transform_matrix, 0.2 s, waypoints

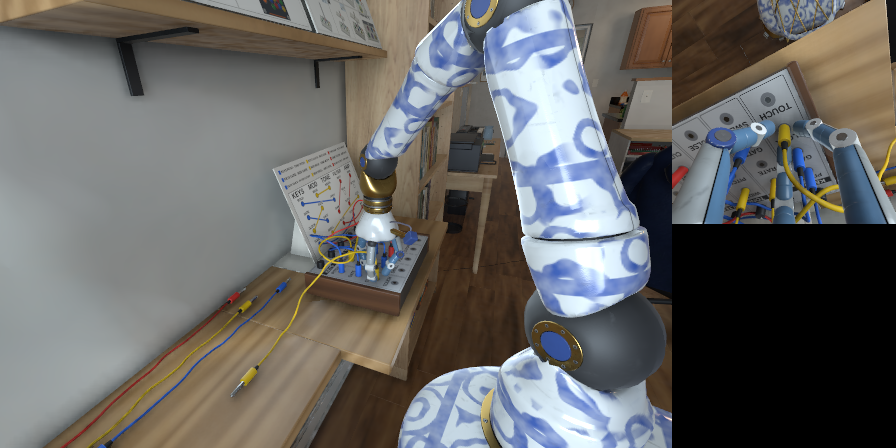R 406 -207 76, 1 -1 -100, 74 68 1, 25, tips 0 -20 146, 17 10 146, -18 10 146. Base. Camera 120 356 459, 53 -76 -39, -83 -56 -4
matrix: -0.676 0.737 0.013 0.406 0.737 0.676 -0.006 -0.207 -0.013 0.006 -1.000 0.076; gripper: 0.025; thumb: 0.000 -0.020 0.146; index: 0.017 0.010 0.146; middle: -0.018 0.010 0.146
base: 0.000 0.000 0.000

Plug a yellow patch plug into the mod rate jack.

matrix: -0.676 0.736 0.040 0.406 0.737 0.676 0.010 -0.207 -0.020 0.036 -0.999 0.081; gripper: 0.026; thumb: 0.000 -0.021 0.147; index: 0.019 0.011 0.147; middle: -0.017 0.010 0.146
